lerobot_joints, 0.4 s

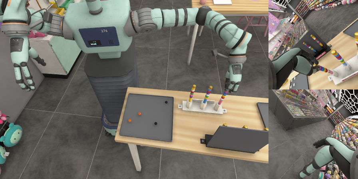R joints 138 56 -89 88 -112 99 -149, 527 -84 1251, 0 0 -100, 100 0 0, 81, tips 13 -10 103, 18 89 104, 3 90 105. L joints -26 83 43 95 111 -74 15, 395 591 985, 0 0 -100, -100 -2 0, 5, tips 14 -30 104, 20 -47 105, 5 -49 105. Torso joints 215. Base. Camera 866 248 1592, -62 -9 -78, -3 100 -9
{"right_j1.pos": 138.3, "right_j2.pos": 56.2, "right_j3.pos": -89.3, "right_j4.pos": 88.0, "right_j5.pos": -111.8, "right_j6.pos": 98.7, "right_j7.pos": -149.0, "right_grip.pos": 100, "right_thumb_x.pos": 12.6, "right_thumb_y.pos": -10.3, "right_thumb_z.pos": 103.3, "right_index_x.pos": 17.8, "right_index_y.pos": 89.0, "right_index_z.pos": 104.3, "right_middle_x.pos": 3.4, "right_middle_y.pos": 89.6, "right_middle_z.pos": 105.3, "left_j1.pos": -25.9, "left_j2.pos": 82.6, "left_j3.pos": 43.0, "left_j4.pos": 95.4, "left_j5.pos": 111.4, "left_j6.pos": -73.8, "left_j7.pos": 14.9, "left_grip.pos": 6, "left_thumb_x.pos": 13.9, "left_thumb_y.pos": -30.3, "left_thumb_z.pos": 104.1, "left_index_x.pos": 20.4, "left_index_y.pos": -46.7, "left_index_z.pos": 105.3, "left_middle_x.pos": 4.6, "left_middle_y.pos": -49.3, "left_middle_z.pos": 105.0, "t1.pos": 214.8, "forward.pos": 0.0, "left.pos": 0.0, "turn_left.pos": 0.0}

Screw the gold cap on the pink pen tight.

{"right_j1.pos": 138.3, "right_j2.pos": 56.3, "right_j3.pos": -89.3, "right_j4.pos": 88.1, "right_j5.pos": -111.8, "right_j6.pos": 98.7, "right_j7.pos": -149.0, "right_grip.pos": 100, "right_thumb_x.pos": 12.6, "right_thumb_y.pos": -10.3, "right_thumb_z.pos": 103.3, "right_index_x.pos": 17.8, "right_index_y.pos": 89.0, "right_index_z.pos": 104.3, "right_middle_x.pos": 3.4, "right_middle_y.pos": 89.6, "right_middle_z.pos": 105.3, "left_j1.pos": -11.4, "left_j2.pos": 84.7, "left_j3.pos": 32.0, "left_j4.pos": 79.6, "left_j5.pos": 137.1, "left_j6.pos": -90.0, "left_j7.pos": -21.5, "left_grip.pos": 0, "left_thumb_x.pos": 14.2, "left_thumb_y.pos": -47.9, "left_thumb_z.pos": 96.5, "left_index_x.pos": 18.1, "left_index_y.pos": -37.0, "left_index_z.pos": 100.8, "left_middle_x.pos": 4.6, "left_middle_y.pos": -40.0, "left_middle_z.pos": 100.4, "t1.pos": 214.8, "forward.pos": 0.0, "left.pos": 0.0, "turn_left.pos": 0.0}
